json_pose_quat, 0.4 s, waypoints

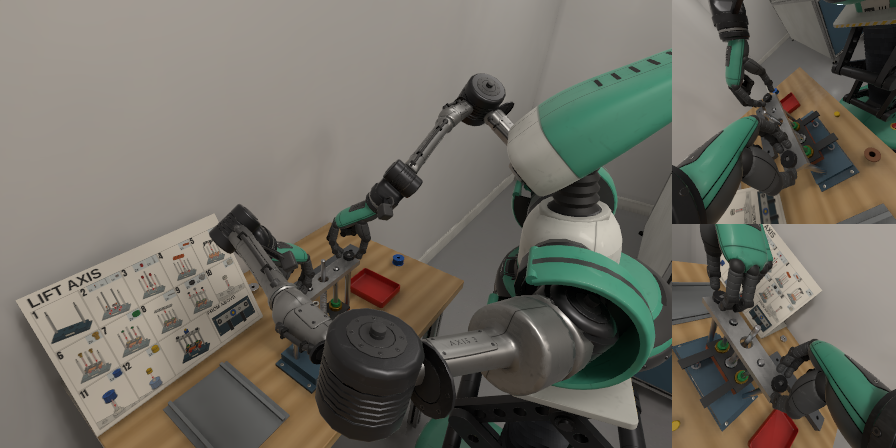R 460 15 986, 0 -1 -100, 98 21 0, 30, tips 15 24 124, 24 69 125, 6 69 125, -10 41 59, -22 40 54. L 500 193 984, 1 0 -100, 22 98 0, 30, tips 14 -24 124, 24 -69 125, 6 -70 125, -10 -41 60, -22 -41 54. Base. Camera 160 678 1498, 39 -77 -51, -89 -46 1
{"right": {"position": [0.460, 0.015, 0.986], "rotation": [0.002, 0.629, 0.777, -0.004], "gripper": 0.030, "thumb": [0.015, 0.024, 0.124], "index": [0.024, 0.069, 0.125], "middle": [0.006, 0.069, 0.125], "ring": [-0.010, 0.041, 0.059], "little": [-0.022, 0.040, 0.054]}, "left": {"position": [0.500, 0.193, 0.984], "rotation": [0.006, 0.109, 0.994, 0.000], "gripper": 0.030, "thumb": [0.014, -0.024, 0.124], "index": [0.024, -0.069, 0.125], "middle": [0.006, -0.070, 0.125], "ring": [-0.010, -0.041, 0.060], "little": [-0.022, -0.041, 0.054]}, "base": [0.000, 0.000, 0.000]}

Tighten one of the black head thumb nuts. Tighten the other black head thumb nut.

{"right": {"position": [0.460, 0.013, 0.985], "rotation": [0.003, 0.306, 0.952, -0.001], "gripper": 0.031, "thumb": [0.016, 0.024, 0.124], "index": [0.023, 0.070, 0.125], "ring": [-0.010, 0.040, 0.065], "little": [-0.022, 0.040, 0.058]}, "left": {"position": [0.501, 0.193, 0.985], "rotation": [0.005, -0.213, 0.977, -0.004], "gripper": 0.031, "thumb": [0.015, -0.023, 0.125], "index": [0.023, -0.070, 0.125], "middle": [0.006, -0.071, 0.125], "ring": [-0.010, -0.041, 0.064], "little": [-0.022, -0.040, 0.058]}}
